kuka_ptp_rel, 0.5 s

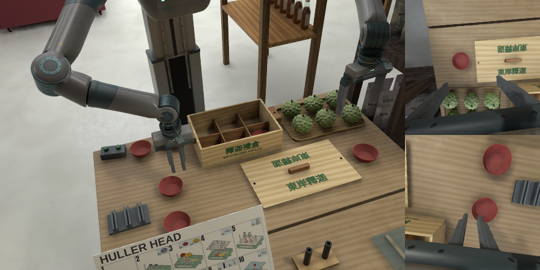R joints 63 37 -101 102 -118 69 -103, 515 -189 818, -1 1 -100, -10 -99 0, 26. L joints 71 56 -87 85 80 -76 30, 624 440 948, 0 0 -100, 0 -100 0, 128. Torso joints 867. Base. Camera 1349 -341 1692, -72 22 -66, 35 93 -8

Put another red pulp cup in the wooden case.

R: PTP_REL {A1 -2.13, A2 1.25, A3 -0.54, A4 -4.49, A5 -0.48, A6 -4.13, A7 -4.29}
